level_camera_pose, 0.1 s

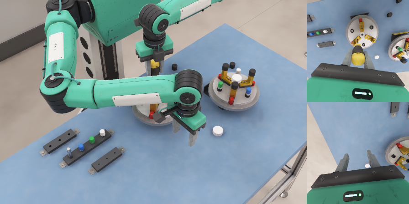R 88 893 660, 0 100 0, -66 0 75, 56. L 0 850 898, 0 100 2, 92 -1 38, 32. Base. Camera 1116, 0 75 66, 100 0 0
R522723415500600500434500575056 L500712475500600502592499538032 B500500500

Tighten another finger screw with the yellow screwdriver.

L500714474500600502600500498000
